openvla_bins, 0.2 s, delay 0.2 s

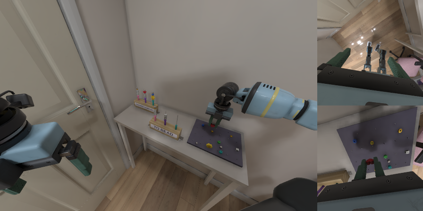R 302 106 588, 0 80 59, 87 30 -40, 22. L -210 143 211, 0 80 60, 97 -15 21, 110. Base. Camera 1338, 0 -80 -60

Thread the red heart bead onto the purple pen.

93 113 123 128 128 127 37 128 128 128 128 128 128 255 128 128 128
